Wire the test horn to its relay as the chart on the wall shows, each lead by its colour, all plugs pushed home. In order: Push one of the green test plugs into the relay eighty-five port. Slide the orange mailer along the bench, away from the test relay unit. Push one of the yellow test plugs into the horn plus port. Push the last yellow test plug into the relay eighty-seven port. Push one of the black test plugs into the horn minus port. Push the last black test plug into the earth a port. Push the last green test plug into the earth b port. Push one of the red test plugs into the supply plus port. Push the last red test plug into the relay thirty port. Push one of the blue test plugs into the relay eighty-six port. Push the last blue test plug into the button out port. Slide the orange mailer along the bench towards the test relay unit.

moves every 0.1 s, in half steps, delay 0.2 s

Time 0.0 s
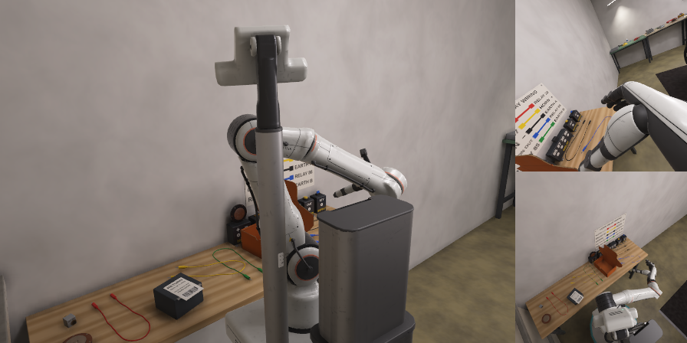C515 R583602547454547576586500552136t521485675i530648677m506649678r482650673l460647646e495534454

hold
Ri499500500m500498500
Ri497500500m500473498r500485502l500497502
Ri494500500m501437479r501441491l502469509
Ri493500499m502425446r502417458l509424494
Rm503449440r503434425l510416453
Rm502480460r501474440l505452435
Rm501496486r501495474l502489452
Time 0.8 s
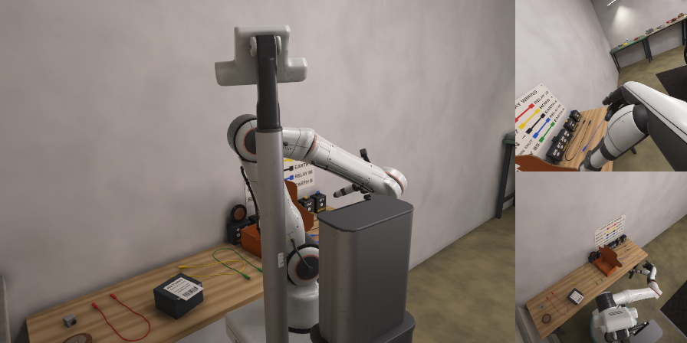C515 R583602547454547575586500552108t521484675i524647677m507581651r483584658l464604654e495534454

Rm500499492r501500497l500501485
Ri500501500m500500494r501500494l501501494
R500500502t500506501i500496500
R498502502500498498500t500511501i500490500r500500496
R497504504499498496500t500513501i500488500
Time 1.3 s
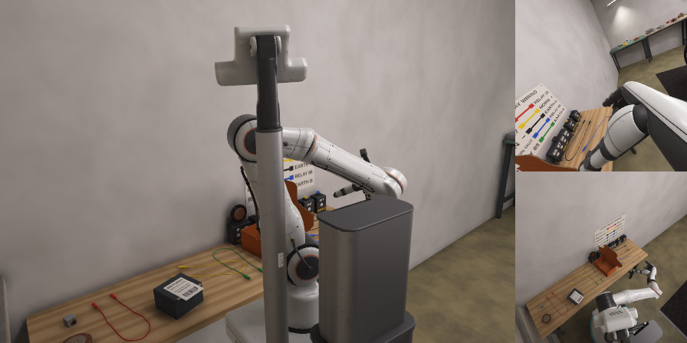C515 R583602547455547575586500552097t521484675i522643678m509562607r486557598l470555588e495534454

R497504506499498494500t500513500i500489500
R495506507499496494500t500512500i500488500
R495508507497494491500t500512500i500489500
R495508507497494491500t500512500i500489500
R495508509497494491500t500511500i500488494
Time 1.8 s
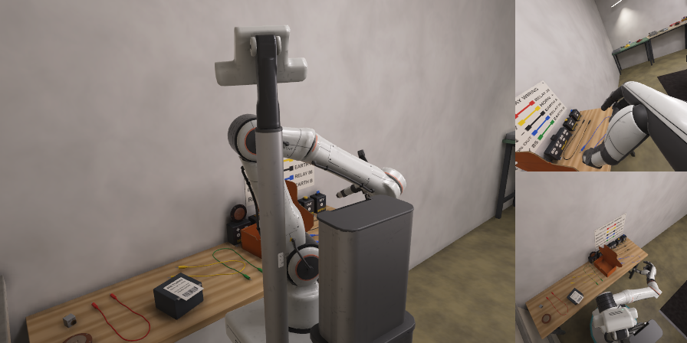C515 R582603548455550574584497554068t522504677i522625678m509562606r486557594l470556585e496533454

R495510509497494491500t500509498i500488487
R495510509499494492500t500509493i501489480
R495510507499494492500t500510485i502490485
R495510507497492491500t500507486i502490493
R495510509497490493500t500504491i501490499
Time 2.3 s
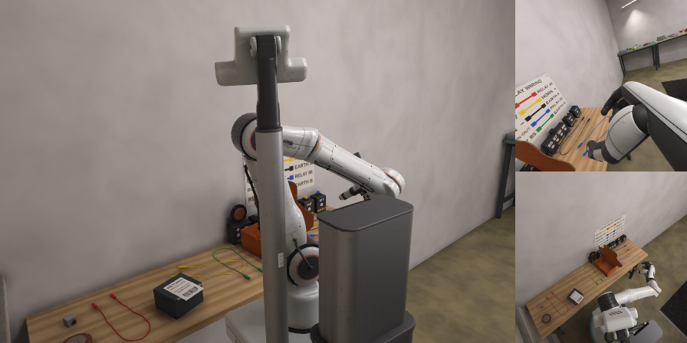C515 R581606550455555570580491559040t522522674i522604664m509562606r486557594l470556585e498533454

R497510510499490496500t501507492i500495500
R499510508499492496500t502511494i500495500
R499512508496492497500t502510496i501496500
R499510508498490498500t501507499
R501510508498490498500t500503500
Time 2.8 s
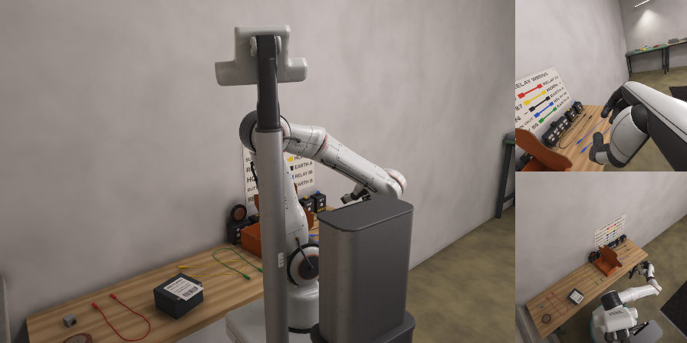C515 R580609552452559565575488566020t523535656i524592657m509562606r486557594l470556585e503531455

R501510506498490498500
R501510506498488500500t501502500
R501510506498488500500t501499499i500499499
R501512506498490502500t501504498i501494497m500500498r500500498l500500498
R501510504498490502500t500502500i499500500m500501500r500500499l500500499
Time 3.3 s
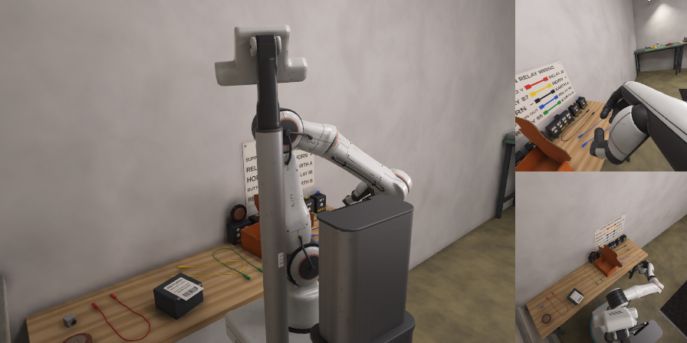C515 R580613553447562558567488573012t524542655i525589657m509562606r486557594l470556585e511530458

R503510505498490502500t500504499i500497499m500500499r500500499l500500499
R503510505498490502500t499500501i499503501m500500501r500500501l500500501
R501510506498490502500
R501508504498490502500t500499501
R503508505500490502500
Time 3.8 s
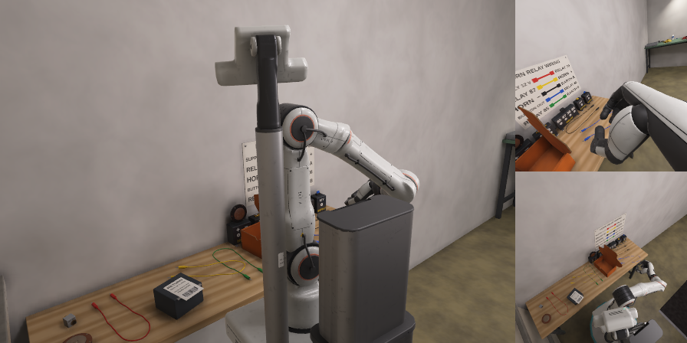C515 R581616555441562551559491580007t525546654i525586656m509562605r486557593l469556584e520529461

R503508505499490504500
R503508505497490504500
R503508505498490502500
R503508505500490502500
R501506504499490504500
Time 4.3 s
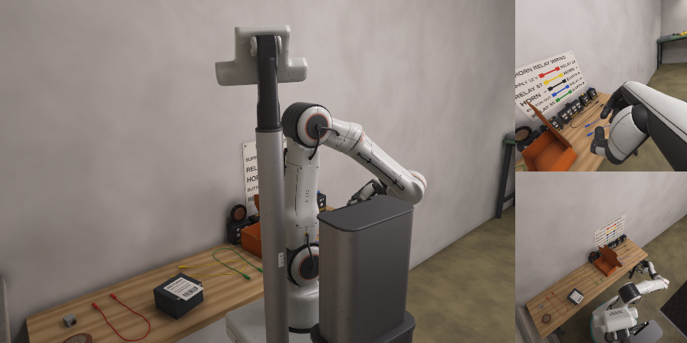C515 R581618555434561544551494586009t524545654i525589656m509562605r486557594l469556585e529529465

R501506504497490504500
R502508502497490504500
R504508503497490504500
R503506505499490504500
R503508505499490504500
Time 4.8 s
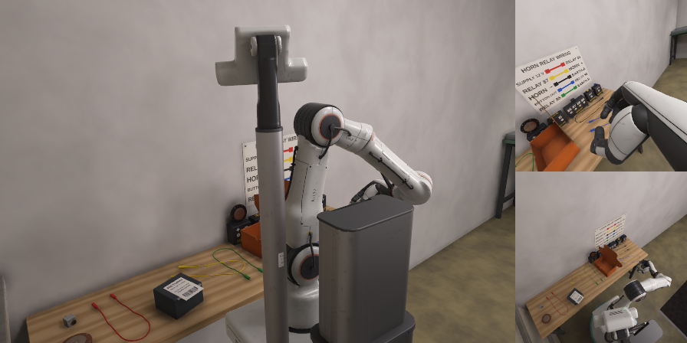C515 R582620556429560536543497590009t524545654i525589656m509562605r486557594l469556585e537530468

R504508503498492502500
R502506502498492502500
R500504500500494502500
R500502500500496502500
R500500500
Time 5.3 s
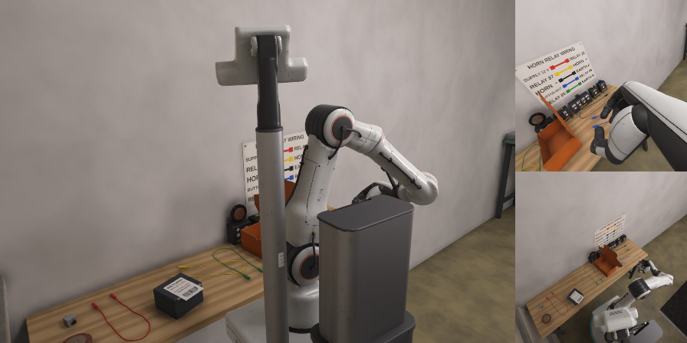C515 R583623557424559528534500594009t524545654i525589656m509562605r486557594l469556585e545532472

hold
R498500500
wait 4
R496498499
hold
hold
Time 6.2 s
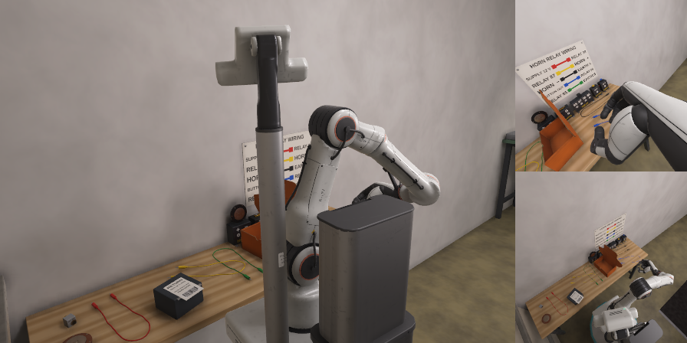C515 R583623557423558527533500594009t524545654i525589656m509562605r486557594l469556585e546533473

R496498501500498500500
R485490506503494496500
R468482513506488489500
R448470520509482483500
R433462526512478477500
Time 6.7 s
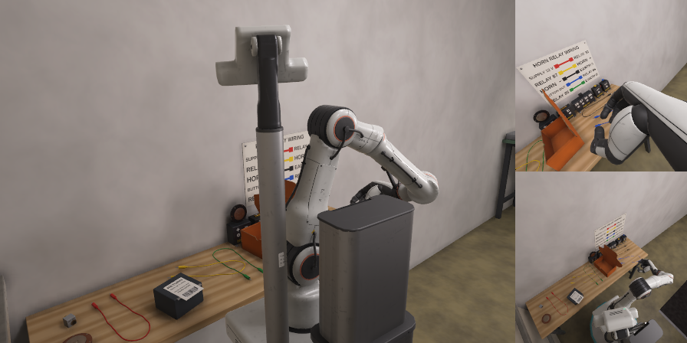C515 R581622557424559525530498595009t524545654i525589656m509562605r486557594l469556585e545532473

R416452532514472472500
R401444535517466470500
R393442536517464470500
R389440538519464471500
R387440535523464471500
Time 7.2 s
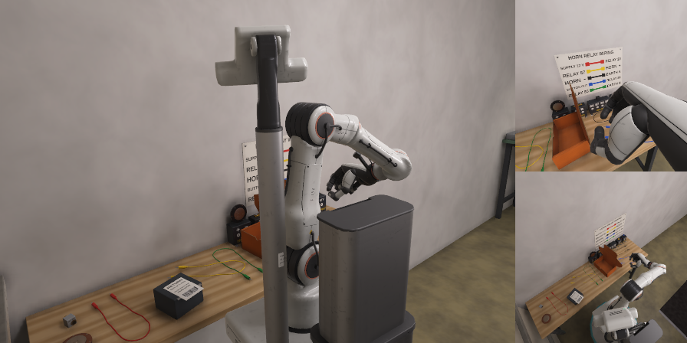C515 R560610565435575514501482598009t524545654i525589656m509562605r486557594l469556585e531530468

R390444534524464473500
R390448530528462478500
R393454524529464480500
R392458518531464483500
R393460512531462484500
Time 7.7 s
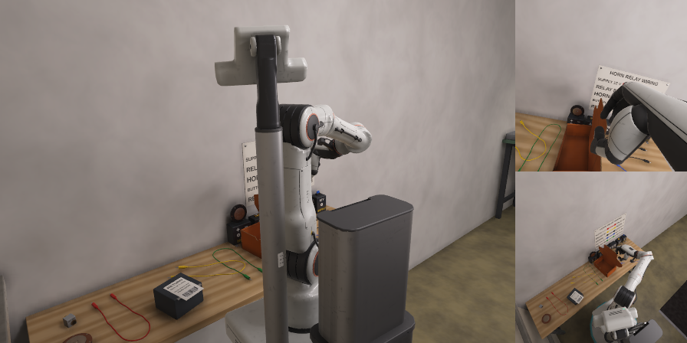C515 R530596574454588512460467586009t524545654i525589656m509562605r486557594l469556585e521529459

R396462508530462486500
R394464504532462487500
R395466498532460489500
R397464496530460490500
R396466494532460491500
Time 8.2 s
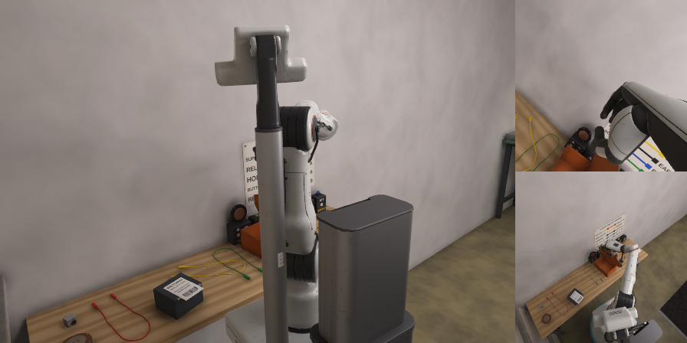C515 R501587578463590523427457554009t524545654i525589656m509562605r486557594l469556585e519529453

R398470492532462491500
R406472492528466492500
R424478494523472493500
R444484495517478497500
R460490496512484498500
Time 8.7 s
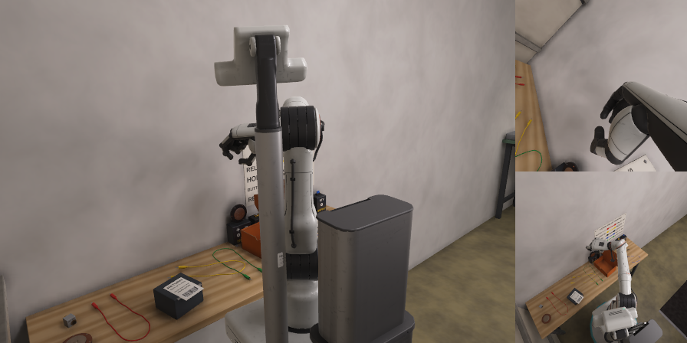C515 R474578576464587535410458513009t524545654i525589656m509562605r486557594l469556585e522529452

R480494499
R494498501502498502500
hold
hold
hold
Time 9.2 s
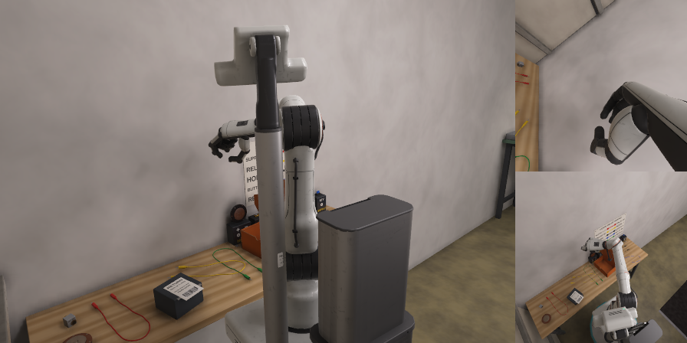C515 R466576576463585538409460501009t524545654i525589656m509562605r486557594l469556585e523529454

hold
R502500498
R504500499
hold
hold
hold
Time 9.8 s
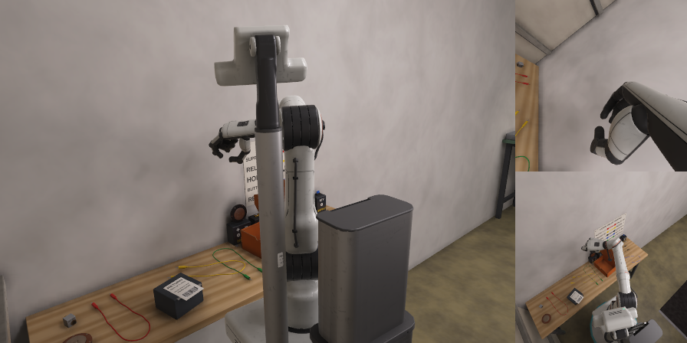C515 R467576576462585538409459501009t524545654i525589656m509562605r486557594l469556585e523529454

B499498500
B498491500
B496482500
B493472500
B491463501
B489455501
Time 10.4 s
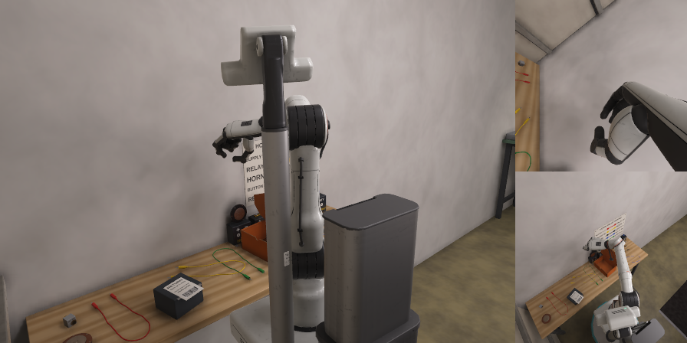C515 R471576578463585538409459501009t524545654i525589656m509562605r486557594l469556585e526529455

B487449500
B486444500
B485440501
B484436501
B484435501
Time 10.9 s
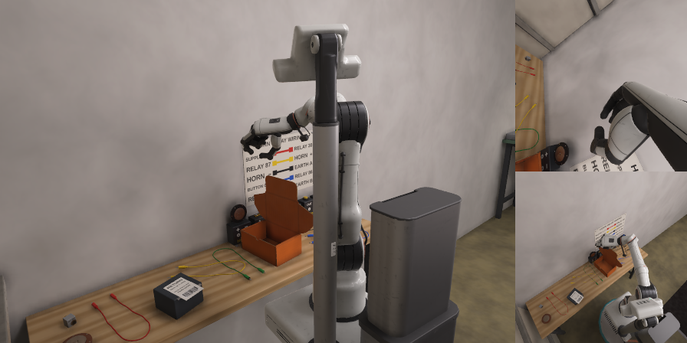C515 R498576585463585538409459501009t524545654i525589656m509562605r486557594l469556585e552529462

B484436501
B484437500
B485440500
B487444501
B488450501
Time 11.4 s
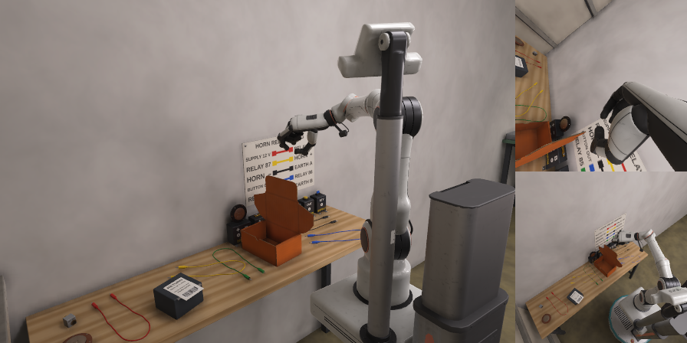C515 R534576596462585538409459501009t524545654i525589656m509562605r486557594l469556585e587529473

B490457500
B491464500
B493473500
B495483500
B498493500
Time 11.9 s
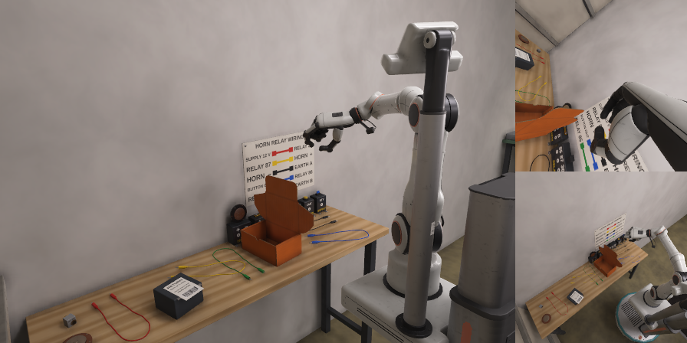C515 R557576603462585537409459500009t524545654i525589656m509562605r486557594l469556585e612529481

hold
hold
hold
hold
R487506492500496498500
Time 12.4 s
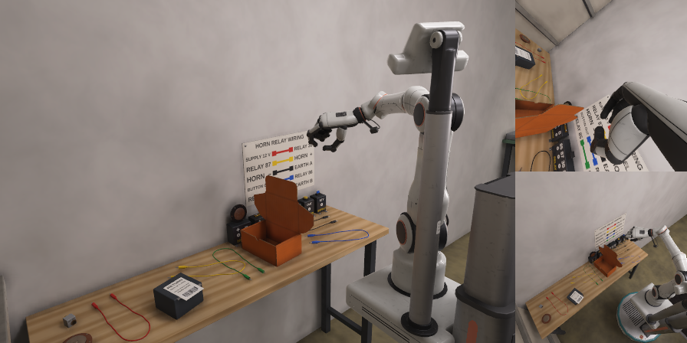C515 R560576604462585537409459500009t524545654i525589656m509562605r486557594l469556585e617529482

R471512481499490494500
R452520470499486492500
R439524462500482490500
R423532451498476488500
R412536443498474488500
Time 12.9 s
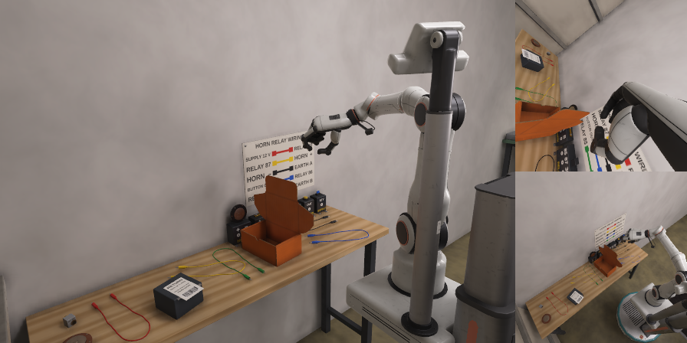C515 R552580599464587534407464493009t524545654i525589656m509562605r486557594l469556585e617529482

R408540441498472488500
R408540441498472488500
R408546443496472487500
R410550445494472489500
R417560448492474489500
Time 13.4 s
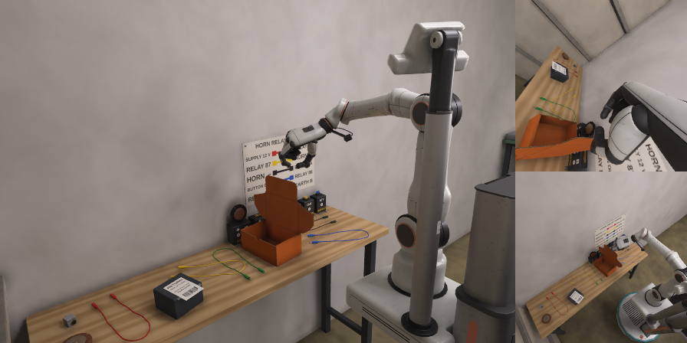C515 R528591583469592524407477470009t524545654i525589656m509562605r486557594l469556585e618529487

R423570451492474487500
R428580454490474486500
R434586459488474484500
R441592462486476484500
R447596463486478484500
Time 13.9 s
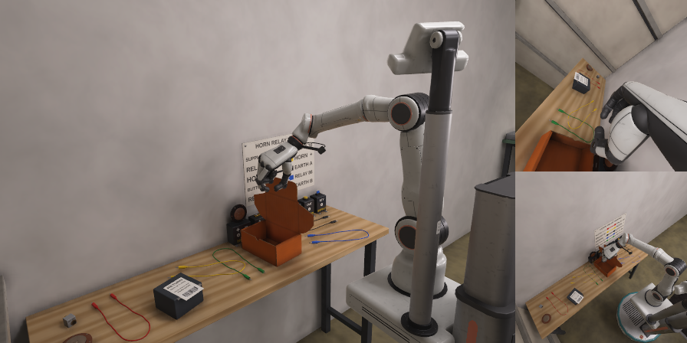C515 R506611569480597510415488449009t524545654i525589656m509562605r486557594l469556585e608530502

R449600463486478484500
R451600464485480481500
R453602466485480479500
R453602466485480479500
R453600464485482479500
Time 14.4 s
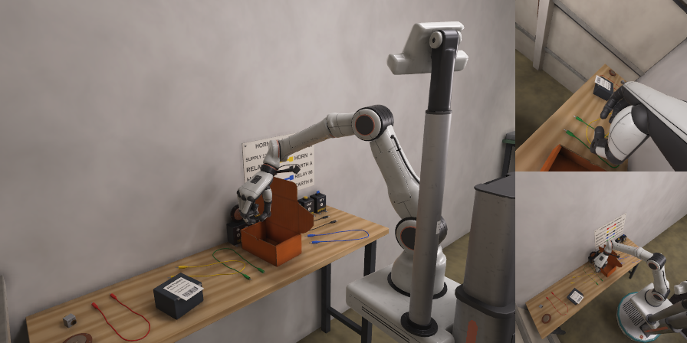C515 R492638559499600495426495433009t524545654i525589656m509562605r486557594l469556585e587539520

R457598463485482479500
R469592467489484482500
R482578475492490489500
R493558481495496495500
R502542488498498498500
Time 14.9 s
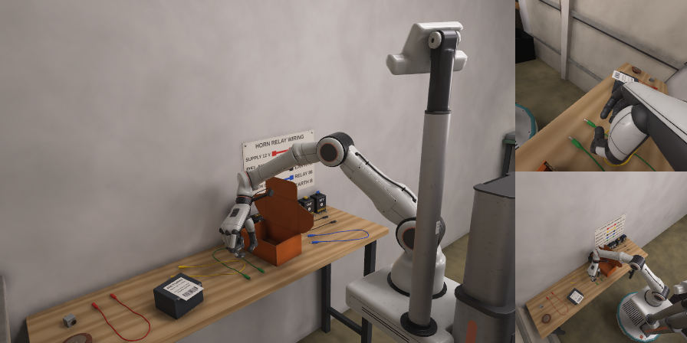C515 R481666549521596483438500422009t524545654i525589656m509562605r486557594l469556585e562562532

R503518494
R503504496
hold
hold
hold
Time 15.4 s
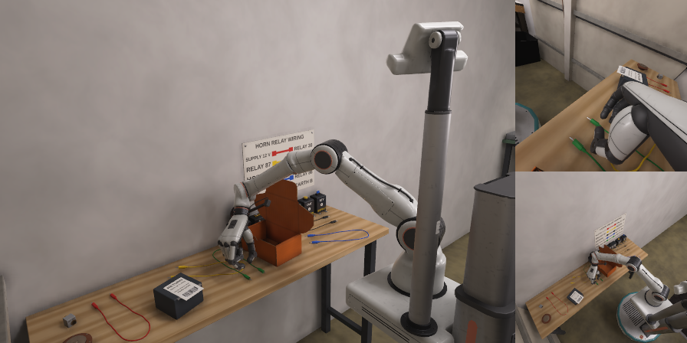C515 R481674546524595482439500421009t524545654i525589656m509562605r486557594l469556585e557568533

hold
R502496500
hold
R502496500
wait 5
R502500498
R503504496
R503508494
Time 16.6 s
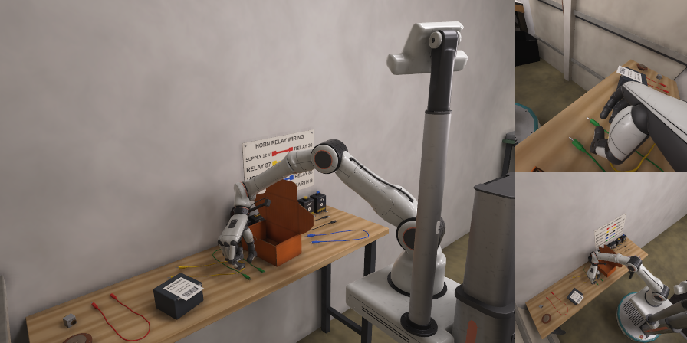C515 R481673546523596482439500421009t524545654i525589656m509562605r486557594l469556585e557568533

R503508492
R503508492
R503508494
R503508494500498500500
R501508494
